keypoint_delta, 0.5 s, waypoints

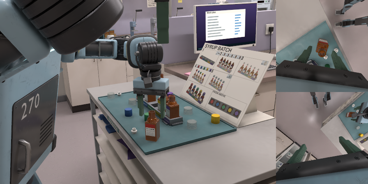R 49 56 554, 0 100 0, 9 0 100, 110. L 31 350 833, 0 100 0, -93 0 37, 66. Base. Camera 457, -2 31 95, 100 5 0

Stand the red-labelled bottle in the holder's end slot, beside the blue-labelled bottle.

R500500500 L500547500500500501500500501 B500500500
